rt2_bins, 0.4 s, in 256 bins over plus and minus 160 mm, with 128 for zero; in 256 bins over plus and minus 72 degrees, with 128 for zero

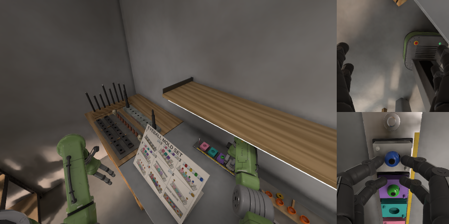R 564 -352 51, 0 0 -100, -75 66 0, 25, tips 18 -21 147, 18 20 147, -18 18 146, -18 -18 146. L 369 380 137, 0 0 -100, 0 -100 0, 126, tips 18 74 147, 18 -74 147, -18 -74 147, -18 74 147. Base. Camera 120 6 744, 80 6 -59, 7 -100 0

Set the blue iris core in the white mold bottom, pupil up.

0 128 128 129 128 128 128 193 128 128 128 128 129 128 128 130 128 128 126 128 128 128 128 128 128 128 0 128 128 128 128 128 128 128 128 128 128 128 128 128 128 128
